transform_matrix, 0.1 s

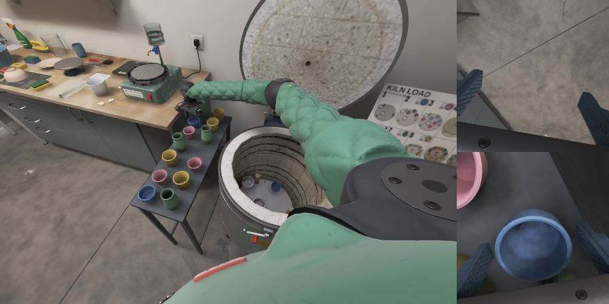R 960 -277 551, 0 0 -100, 91 41 0, 96. L 592 693 1052, 0 0 -100, 0 100 0, 110. Base. Head -30 50. Camera 130 -34 1267, 55 -32 -77, -50 -87 1
right matrix: -0.407 0.913 0.002 0.960 0.913 0.407 0.003 -0.277 0.002 0.003 -1.000 0.551; gripper: 0.096
left matrix: -1.000 -0.001 -0.002 0.592 -0.001 1.000 -0.001 0.693 0.002 -0.001 -1.000 1.052; gripper: 0.110
base: 0.000 0.000 0.000
head: -0.524 0.873

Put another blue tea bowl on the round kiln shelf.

right matrix: -0.407 0.913 0.001 0.959 0.913 0.407 0.002 -0.277 0.002 0.002 -1.000 0.552; gripper: 0.090
left matrix: -1.000 -0.001 -0.001 0.592 -0.001 1.000 0.000 0.693 0.001 0.000 -1.000 1.052
